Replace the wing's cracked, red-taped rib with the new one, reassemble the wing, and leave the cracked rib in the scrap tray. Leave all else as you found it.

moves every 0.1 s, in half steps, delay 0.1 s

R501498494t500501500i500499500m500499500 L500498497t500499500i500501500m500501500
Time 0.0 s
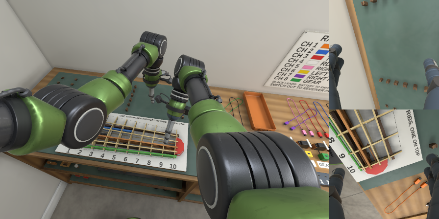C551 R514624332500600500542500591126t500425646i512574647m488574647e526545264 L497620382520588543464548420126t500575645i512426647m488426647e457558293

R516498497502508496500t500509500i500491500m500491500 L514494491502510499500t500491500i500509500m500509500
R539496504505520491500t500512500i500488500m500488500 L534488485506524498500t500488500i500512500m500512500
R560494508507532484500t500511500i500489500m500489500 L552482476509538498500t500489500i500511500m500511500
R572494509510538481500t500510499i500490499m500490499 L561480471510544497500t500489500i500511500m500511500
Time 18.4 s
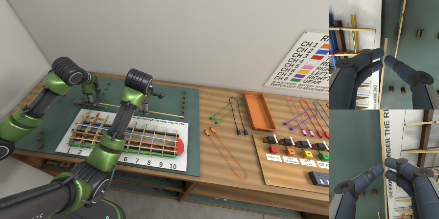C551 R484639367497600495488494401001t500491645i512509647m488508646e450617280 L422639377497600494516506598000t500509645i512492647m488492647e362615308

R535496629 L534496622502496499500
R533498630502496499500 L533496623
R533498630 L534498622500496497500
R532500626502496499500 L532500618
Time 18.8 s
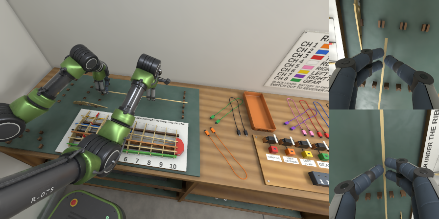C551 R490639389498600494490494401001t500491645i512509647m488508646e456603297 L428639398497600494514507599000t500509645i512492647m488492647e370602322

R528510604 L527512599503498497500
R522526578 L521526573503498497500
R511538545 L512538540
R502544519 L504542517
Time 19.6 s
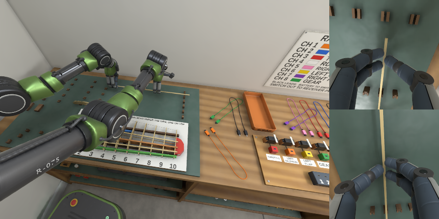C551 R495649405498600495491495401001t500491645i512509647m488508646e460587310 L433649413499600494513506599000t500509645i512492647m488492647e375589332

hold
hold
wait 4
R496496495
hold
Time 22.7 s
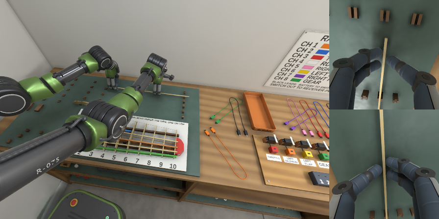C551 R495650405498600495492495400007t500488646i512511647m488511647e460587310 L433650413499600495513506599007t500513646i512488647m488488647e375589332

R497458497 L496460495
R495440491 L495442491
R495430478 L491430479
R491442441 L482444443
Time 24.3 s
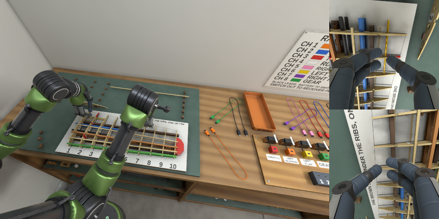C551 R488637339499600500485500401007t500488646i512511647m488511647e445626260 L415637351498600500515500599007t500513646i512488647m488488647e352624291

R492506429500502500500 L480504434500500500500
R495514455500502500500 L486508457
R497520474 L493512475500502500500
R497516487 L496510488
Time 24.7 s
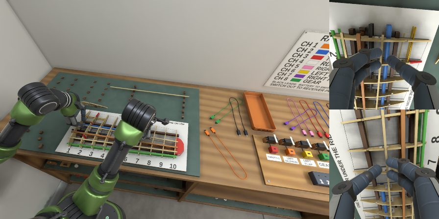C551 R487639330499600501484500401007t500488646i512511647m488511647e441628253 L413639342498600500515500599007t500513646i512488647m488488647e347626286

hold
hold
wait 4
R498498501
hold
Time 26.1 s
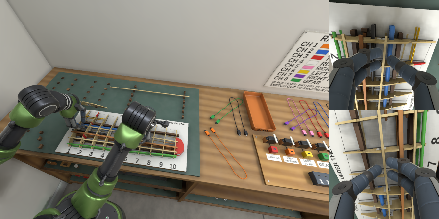C551 R487641330499600500484500401007t500488646i512511647m488511647e440628252 L413640342498600500516500599007t500513646i512488647m488488647e346626285

R499518498 L497518497
R499514498 L497514497
R499510498 L499510498
hold
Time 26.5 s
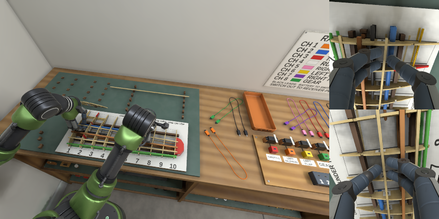C551 R487644330499600500484500401007t500488646i512511647m488511647e439628250 L413643341498600500516500599007t500513646i512488647m488488647e345627285

hold
hold
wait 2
Rt500506500i500495500m500495500 Lt500494500i500507500m500506500
hold
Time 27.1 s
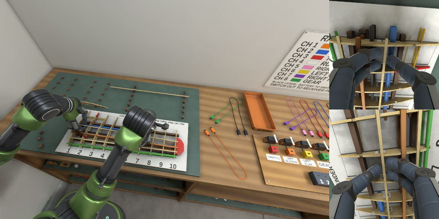C551 R487645330499600500484500401006t500488646i512511647m488511647e439628250 L413644342498600500516500599007t500513646i512488647m488488647e345627285

Ri500495500m500495500 Li500507499m500506499
Rt500502499i500498499m500499499 Lt500497498i500503498m500502498
Rt500505497i500496498m500497498 Lt500495497i500504497m500503498
Rt500506497
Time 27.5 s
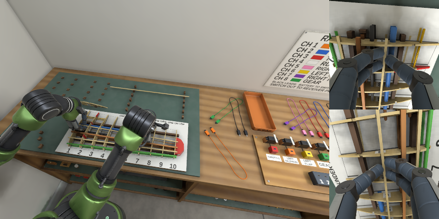C551 R487645330499600500484500401001t500490646i512508647m488509647e439628250 L413644341498600500516500599001t500510646i512492647m488492647e345627285

R497500500496500501500 L497500500497498500500
R498498501491500502500t500505498 L498498501491498502500
R498496501488500502500 L498498501488500502500
L498496501
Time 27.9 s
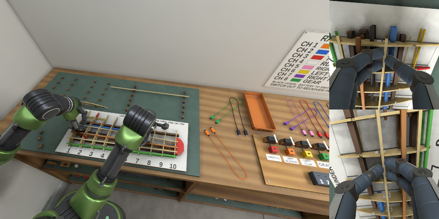C551 R487645330498600497484497401000t500491646i512508647m488508646e440628252 L413644342498600498515503599000t500509646i512492647m488492647e346626286

R497494500 L497496500
R497492500 L497494500
L497492500
hold
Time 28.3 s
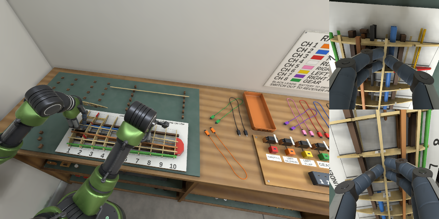C551 R487644330497600495484494401000t500491646i512508647m488509646e441628253 L413643342497600495516505599000t500509645i512492647m488492647e347626286

hold
hold
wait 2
R499492498 L499494498
R499484498 L499490498
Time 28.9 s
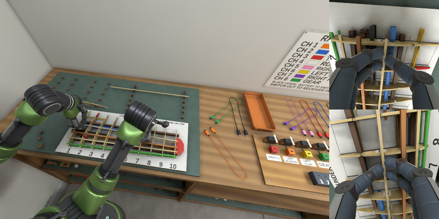C551 R487644330498600495484494401000t500491646i512508647m488509646e441627254 L413643342497600495516505599000t500509645i512492647m488492647e347626287

R499474498 L499482498
R500468503 L500476503
R508470522 L508476519
R518474545 L517480543
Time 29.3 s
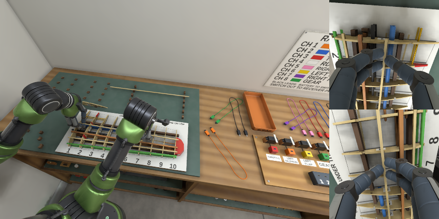C551 R487640331498600495484495401000t500491646i512508647m488509646e443627256 L413639343497600495516505599000t500509645i512492647m488492647e349625288

R532484574500498500500 L531488573500498500500
R542492600 L543492597
R550496616 L551496613
R553496622 L551498621500498497500
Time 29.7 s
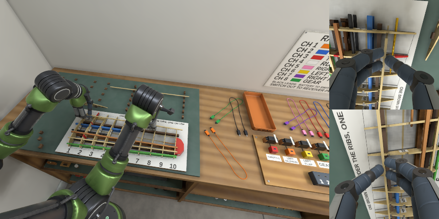C551 R494638346497600494485494401000t500491646i512508647m488509646e451622268 L420638357497600495515506599000t500509645i512492647m488492647e357621297

R552496625502498499500 L553498622
R552496625 L551496621
R554496626 L553496622
R554496626 L553496622
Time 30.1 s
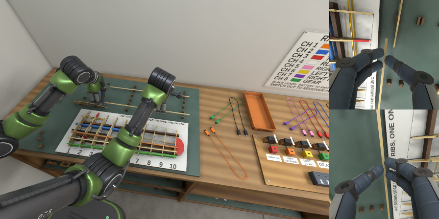C551 R504638367497600494486494401000t500491646i512508647m488509646e459612284 L429638378498600494514506599000t500509645i512492647m488492647e367611310

R554498626500498497500 L553498622500498497500
R550500622 L550500619
R541514601 L541514598
R529528574503500497500 L530530571503498497500
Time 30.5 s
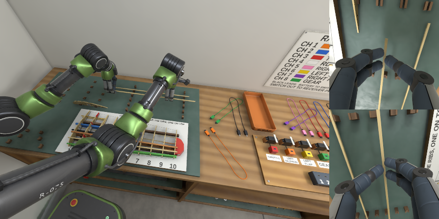C551 R513639387498600493486493401000t500491646i512508647m488509646e467595300 L439639398498600493513507599000t500509645i512492647m488492647e376596324

R516542541 L516544539
R507546518 L507548515
R500544503 L500542503
R499534498 L499534498
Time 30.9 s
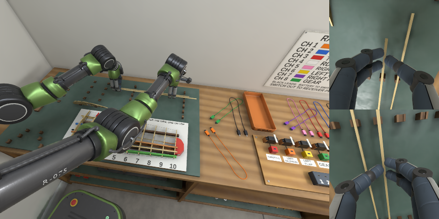C551 R516646393499600494486494401000t500491646i512508647m488509646e469589304 L441646403499600494513506599000t500509645i512492647m488492647e378592327

R497522497
L497510500
hold
hold
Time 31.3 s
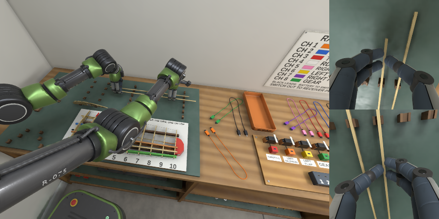C551 R516649393499600494486494401000t500491646i512508647m488509646e469590304 L441649403499600495513506599000t500509645i512492647m488492647e378592327

L497498497
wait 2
R496500498 L497502497
R497502500 L497504497
R497504500 L497508497
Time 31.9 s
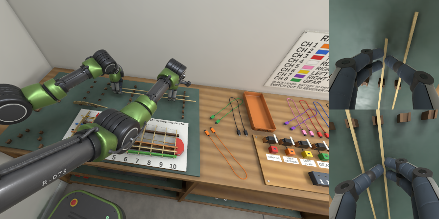C551 R516650393499600494486494401000t500491646i512508647m488509646e469590304 L441650403499600495513506599000t500509645i512492647m488492647e378592326

R496504498 L496506498
R497504497 L496506498
R497504497
L499502498
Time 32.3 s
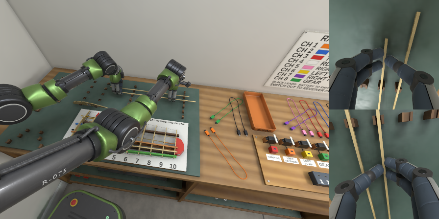C551 R516651393499600494486494401000t500491646i512508647m488509646e469590304 L441651403499600495513505599000t500509645i512492647m488492647e378592326

hold
hold
L496498498
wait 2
Ri500495498
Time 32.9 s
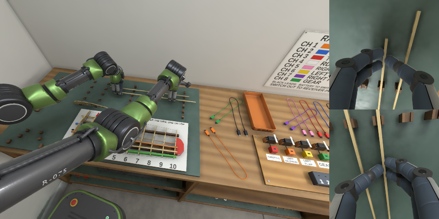C551 R516651393499600494486494401000t500491646i512508647m488509646e469589304 L441651403499600495513505599000t500509645i512492647m488492647e378592326

hold
R495496497
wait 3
Rt500503499i500496498 Lt500497499i500503499
Rt500501500i500499500m500499500 Lt500499500i500501500m500501500
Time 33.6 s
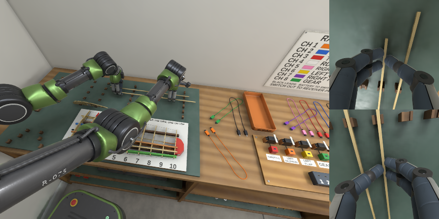C551 R515651393499600494486494401000t500491646i512508647m488509646e469590304 L441651403499600495513505599000t500509645i512492647m488492647e378592326

Rt500499500i500501500m500501500 Lt500501500i500499500m500499500
Rt500498500i500502500m500502500 Lt500502500i500498500m500498500
R497496497t500497500i500503500m500504500 Lt500503500i500497500m500497500
Ri500503500m500503500
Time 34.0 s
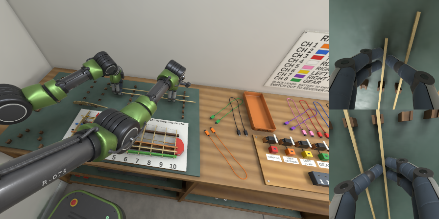C551 R515651393499600494486494401004t500489646i512510647m488510647e469590304 L441651403499600495513505599004t500511646i512490647m488490647e378592326

Rm500501500
hold
L497496497
R497490497 L497492497
R497482497t500500499 L497484497
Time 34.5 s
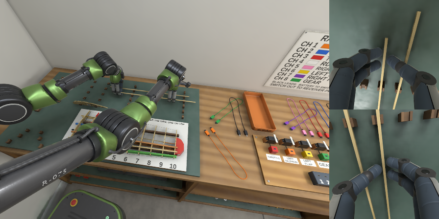C551 R516651393499600494486494401008t500487646i512512647m488512647e469590304 L441651403499600495513505599007t500513646i512488647m488488647e378592326

R497472497 L496474498
R496462498 L496462498
R495446497 L496446498
R491434489 L494434489
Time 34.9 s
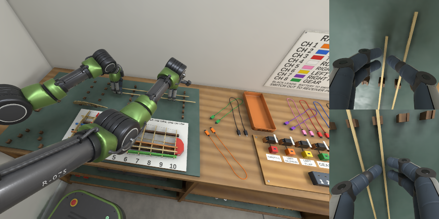C551 R516646393499600495486494401008t500487645i512512647m488512647e469590304 L441647403499600495513505599007t500513646i512488647m488488647e378592326

R474442459 L482442458
R454460424 L467460421
R437480397 L454480393503500500500
R430488385498498501500 L450490381
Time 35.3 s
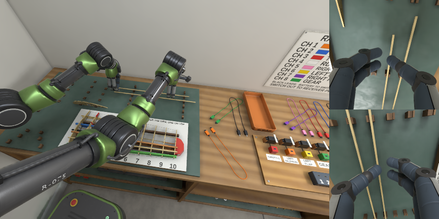C551 R511638386499600495486495401008t500487645i512512647m488512647e464601296 L438638396499600495513505599007t500513646i512488647m488488647e374601320

R427494381 L447496378503500500500
R427498381 L449500377501500502500
R429500380 L449500379501500502500
R429500380i500499499 L450500378501500502500
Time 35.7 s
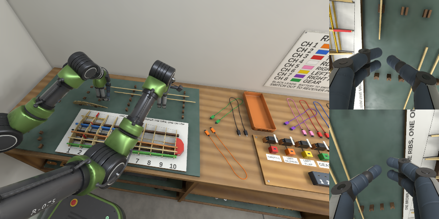C551 R499637366499600495487495401008t500487645i512512647m488512647e456615281 L430638376499600497513503599007t500513646i512488647m488488647e365614306

R429500380497500503500 L450500378501500502500
R427500381 L449500377501500502500
R427500381 L449500377501500502500
R430500385 L450500381501500502500
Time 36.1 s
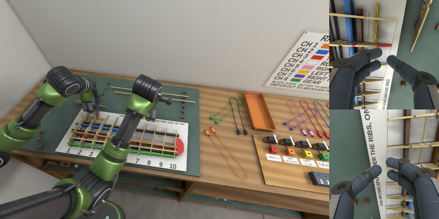C551 R488637347498600494487494401007t500487645i512511646m488512647e447624266 L422638356499600499513501599007t500513646i512488647m488488647e355622293

R436500395 L454500393501500502500
R444500409 L461500408
R455502428 L469502427501500502500
R466506445 L476504445
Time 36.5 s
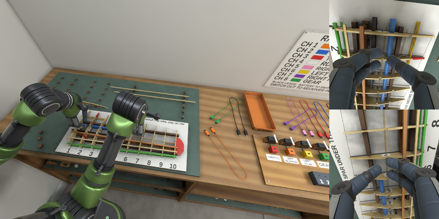C551 R477637330498600494487494401007t500487645i512511646m488512647e439628252 L414638338499600500513500599007t500513646i512488647m488488647e347626284

R478512464498500501500 L483508463
R487516477 L490510478
R493514488
hold
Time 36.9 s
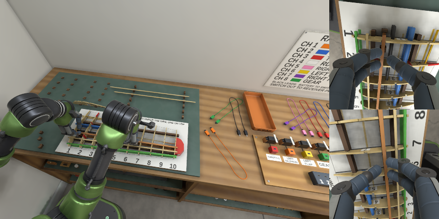C551 R474639324498600494487493401007t500487645i512511646m488512647e436629247 L411639332498600500513500599007t500513646i512488647m488488647e343627282

hold
L499500498
R497498500
hold
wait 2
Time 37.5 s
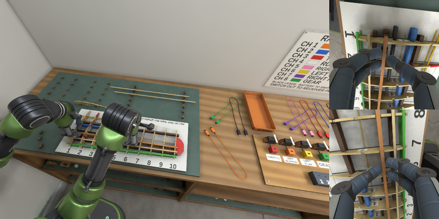C551 R473640324497600493487493401007t500487645i512511646m488512647e435629247 L412639332498600500513500599007t500513646i512488647m488488647e343627282

R500498500
hold
R500500500 L500500500
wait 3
R497504497 L496506498
R497510497 L496512498
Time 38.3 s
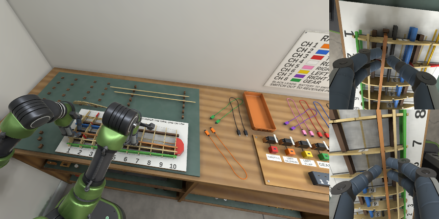C551 R474640324497600493487493401007t500487645i512511646m488512647e435629247 L412640332498600500513500599007t500513646i512488647m488488647e343627282

R497514497 L497514497
R499514498 L497514497
R499512498 L497512497
R499510498
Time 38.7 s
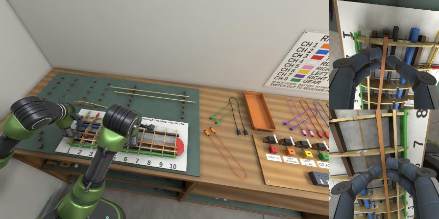C551 R474643324497600493487493401007t500487645i512511646m488512647e435629246 L412642332498600500513500599007t500513646i512488647m488488647e342628281

L499504498
hold
hold
hold
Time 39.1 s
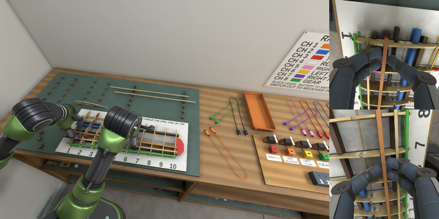C551 R474644324497600493487493401007t500487645i512511646m488512647e434629245 L412643332498600500513500599007t500513646i512488647m488488647e342628281

Rt500503500i500497500m500496500 Lt500495500i500506500m500505500
Rt500504500i500496500m500495500 Lt500494500m500506500
Rm500495500 Li500507499
Rt500501500i500501500m500499500 Lt500497498i500503498m500502498
Rt500503498i500498499m500497498 Lt500494496i500505497m500504497
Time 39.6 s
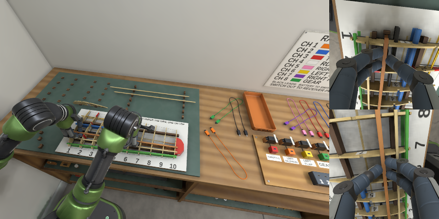C551 R474644324497600493487493401004t500489646i512510647m488509647e434629245 L412643332498600500513500599002t500511647i512491648m488491648e342628281

Rt500504498 Lt500494497
Rt500505498i500496499m500495498 L497500500
R499498498496500501500 L497498500496500501500t500495498m500504499
R498498501491500502500 L497498500491500502500
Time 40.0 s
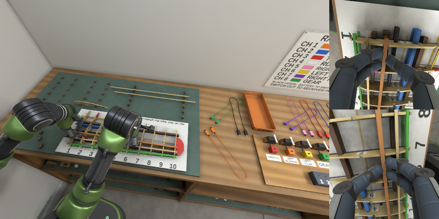C551 R474644324497600493487493401003t500490645i512509647m488509647e435629246 L411643332498600500513501599002t500510646i512491647m488491647e342628281

R498496501
L498498501494500499500
R499494498 L499496498
R499492498 L499492498
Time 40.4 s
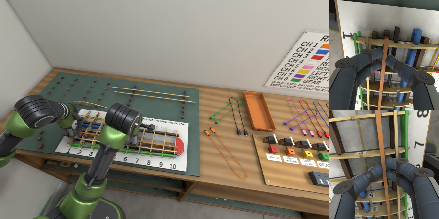C551 R474644324496599489487489401003t500490645i512509647m488509647e436629248 L412643332497600496513505599002t500510646i512491647m488491647e343627282

hold
hold
hold
hold
R497496497
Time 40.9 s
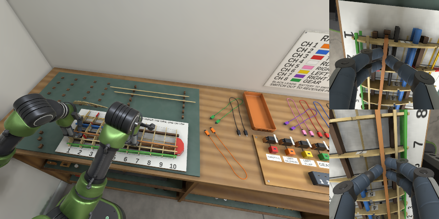C551 R474643324496599489487489401003t500490645i512509647m488509647e436629248 L412642332498600496513505599002t500510646i512491647m488491647e343627282

R497494497 L497494500
R497488497 L497490500
R500482500 L497484500
R502474506 L502480506
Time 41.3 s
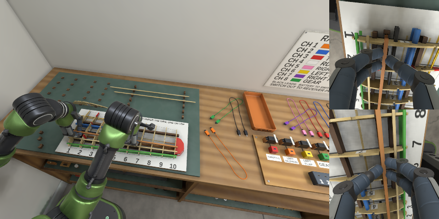C551 R474641324496599489487489401003t500490645i512509647m488509647e436629249 L412641332498600496513504599002t500510646i512491647m488491647e344627283

R508470516 L507476515
R520476538 L519482536
R532486562 L534488560
R547494586 L547496586
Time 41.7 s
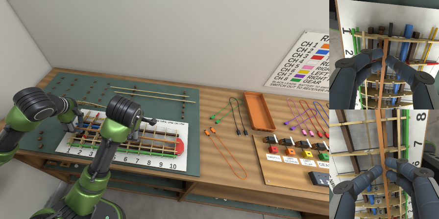C551 R477638329496599489487489401003t500490645i512509647m488509647e440627255 L414638337498600496513505599002t500510646i512491647m488491647e349626286

R556496601 L558498603
R562498612499500498500 L561498613
R562498615 L562498615
R563496616 L562498615
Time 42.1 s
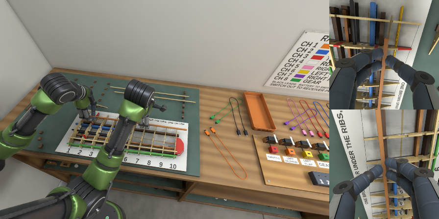C551 R487638347496599488487488402003t500490645i512509647m488509647e449622271 L425638355497600495513505599002t500510646i512491647m488491647e360620297

R562496615 L562498615
R562496615503500497500 L563498616502500496500
R562496615 L563498616
R562496615 L563496616
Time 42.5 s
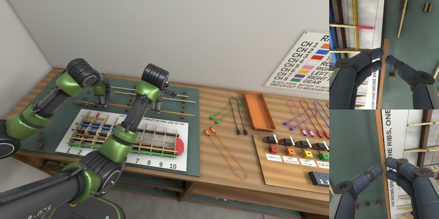C551 R498638367497599488487488402003t500490645i512509647m488509647e457611286 L436638375498600495513505599002t500510646i512491647m488491647e371610309

R559500611 L559500611
R547514590 L547514590
R534530565502502496500 L533532563
R518542535 L518544535
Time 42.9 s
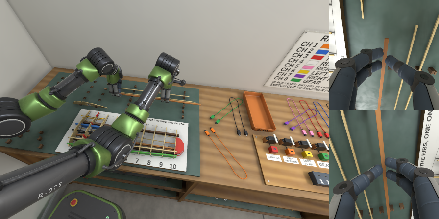C551 R507640383497599488487488402003t500490645i512509647m488509647e464599298 L445640391498600495513505599002t500510646i512491647m488491647e379597320

R506544513 L506546513
R500538503502500499500 L501540502
R499530498 L497532497
R499518498 L497520497
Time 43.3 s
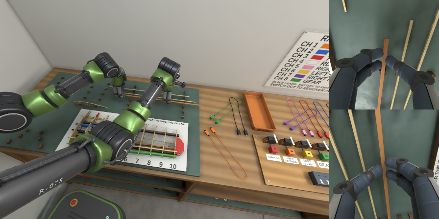C551 R509647385498599488486488402003t500490645i512509647m488509647e464598299 L446647393499600496513505599002t500510646i512491647m488491647e380596321

hold
hold
hold
hold
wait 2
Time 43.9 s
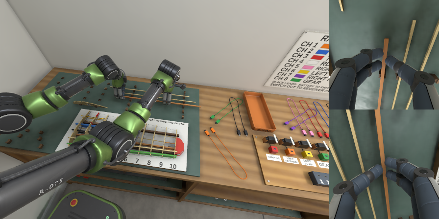C551 R509648385498599489486488402003t500490645i512509647m488509647e464598299 L446649393499600496513504599002t500510646i512491647m488491647e380596321

hold
L496498498
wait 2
R497502497 L496502498
R497504497 L496504498
R499508498t500504499i500496498 L496508498
R499506498 L499506498
R499504498 L499506498
